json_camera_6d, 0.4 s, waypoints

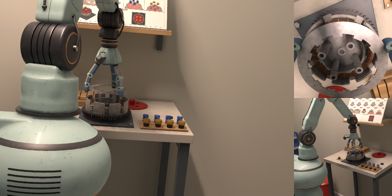R -145 -36 1434, -7 97 24, -71 -22 67, 132, tips 0 -75 149, 64 36 149, -64 37 149. Base. Camera 431, 9 -97 -24
{"arm": {"position": [-0.145, -0.036, 1.434], "rotation": [-0.705, 0.120, -0.699, -0.706, -0.219, 0.674], "gripper": 0.132, "thumb": [0.000, -0.075, 0.149], "index": [0.064, 0.036, 0.149], "middle": [-0.064, 0.037, 0.149]}, "base": [0.000, 0.000, 0.000]}

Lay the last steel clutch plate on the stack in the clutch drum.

{"arm": {"position": [-0.142, -0.035, 1.433], "rotation": [-0.724, 0.102, -0.683, -0.684, -0.234, 0.691], "gripper": 0.117, "thumb": [0.000, -0.061, 0.152], "index": [0.045, 0.025, 0.153], "middle": [-0.043, 0.025, 0.153]}, "base": [0.000, 0.000, 0.000]}
